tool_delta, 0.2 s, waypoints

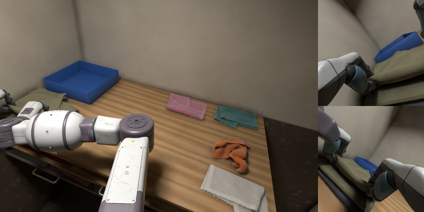R -501 612 686, -2 83 55, 2 -55 83, 3, tips 22 41 153, 30 64 155, 5 64 155. L -695 609 757, -3 83 56, -5 56 -83, 3, tips 23 -43 153, 31 -65 156, 7 -66 155. Base. Camera 683, 5 58 81, 100 -9 0

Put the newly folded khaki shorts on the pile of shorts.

R503490499500500500497t504537485i499473487m502489493 L496511499500500500497t504463484i496527487m500511494 B500500500
